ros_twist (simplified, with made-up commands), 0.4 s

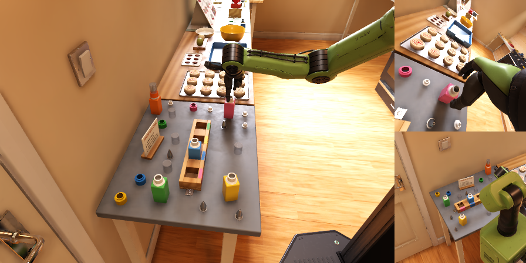R 427 -517 116, 0 0 -100, -39 -92 0, 69, tips 15 4 125, 23 89 125, 6 89 125, -10 40 66. Base. Camera 633 327 657, -6 -75 -65, -99 10 -2

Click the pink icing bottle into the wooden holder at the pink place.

twist: {linear: {x: -0.001, y: -0.002, z: -0.080}, angular: {x: 0.00, y: 0.00, z: 0.44}}
gripper: {position: 0.054}
thumb: {thumb_x: 0.000, thumb_y: 0.013, thumb_z: 0.000}
index: {index_x: 0.000, index_y: -0.017, index_z: 0.000}
middle: {middle_x: 0.000, middle_y: -0.017, middle_z: 0.000}
ring: {ring_x: 0.000, ring_y: 0.000, ring_z: 0.000}
cmd_vel: {linear: {x: 0.000, y: 0.000}, angular: {z: 0.000}}
